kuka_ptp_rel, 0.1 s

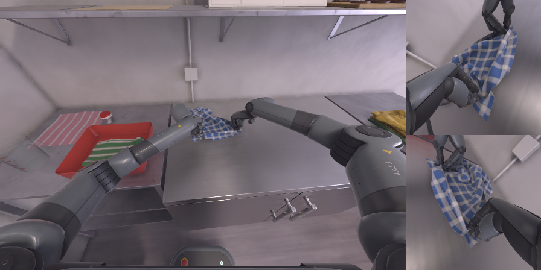R joints 68 50 -75 69 99 -42 -22, 713 -193 17, -1 -2 -100, 69 72 -2, 0, tips 13 38 124, 24 49 124, 6 51 124, -13 47 121. L joints 48 28 -50 82 36 -61 29, 674 35 17, -1 2 -100, -90 43 1, 0, tips 17 -36 124, 24 -49 125, 6 -51 125, -13 -47 121. Torso joints 673. Base. Head 0 46. Camera 128 0 559, 70 0 -72, 0 -100 0

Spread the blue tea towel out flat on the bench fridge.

R: PTP_REL {A1 0.16, A2 0.40, A3 0.01, A4 0.64, A5 -0.19, A6 -0.09, A7 0.46}
L: PTP_REL {A1 0.04, A2 0.23, A3 0.19, A4 0.56, A5 0.08, A6 -0.43, A7 0.09}
L: GRIP(0.2)
